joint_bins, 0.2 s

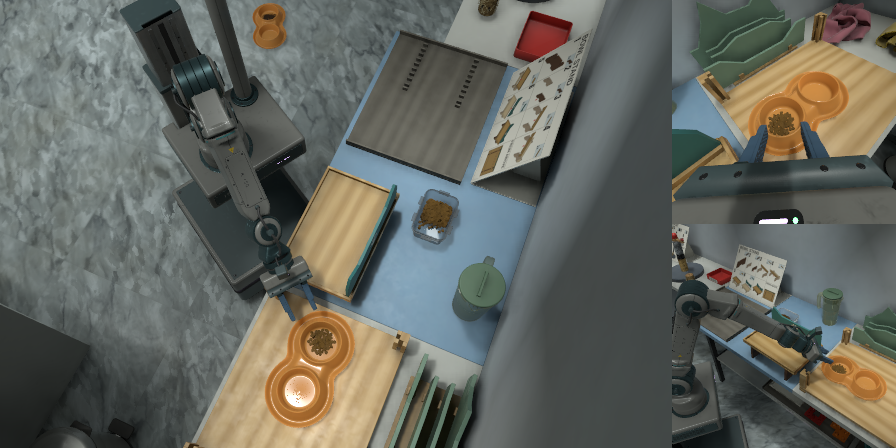R joints 12 17 1 113 -104 -2 -78, 659 -101 150, 75 -10 -65, -13 -99 0, 46. Torso joints 392. Base. Camera 1022 -195 1502, -34 20 -92, 57 82 -4

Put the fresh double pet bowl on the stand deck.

126 135 112 119 136 100 104 108 128 128 128 128
